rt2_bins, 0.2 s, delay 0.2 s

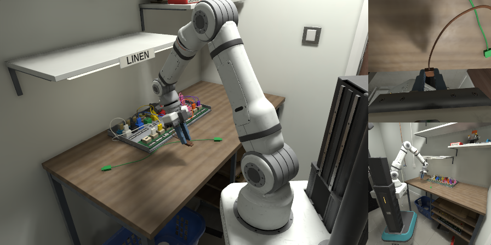R 275 -332 106, -34 27 -90, -57 -82 -3, 21. Base. Camera 268 553 651, 1 -88 -47, -100 1 -4

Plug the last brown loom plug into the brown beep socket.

0 119 88 136 122 77 106 255 128 128 128
